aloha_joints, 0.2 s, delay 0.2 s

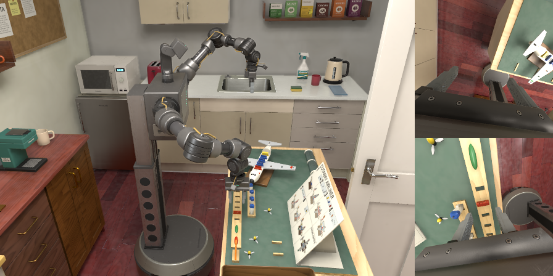R joints 97 64 -118 113 -69 -5 48, 420 -438 95, 0 1 -100, -100 1 0, 51. L joints 138 35 -133 96 -75 36 141, 523 354 384, 0 0 -100, 0 -100 0, 110. Torso joints 813. Base. Camera 377 -1685 1080, -6 88 -46, 100 6 -2
[2.413, 0.618, -2.327, 1.677, -1.313, 0.632, 2.453, 1.00, 1.688, 1.115, -2.051, 1.971, -1.200, -0.092, 0.831, 0.46, 0.813, 0.000, 0.000, 0.000]

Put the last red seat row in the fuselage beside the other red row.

[2.415, 0.617, -2.326, 1.679, -1.314, 0.632, 2.455, 1.00, 1.646, 1.116, -2.055, 1.945, -1.164, -0.116, 0.833, 0.46, 0.813, 0.000, 0.000, 0.000]
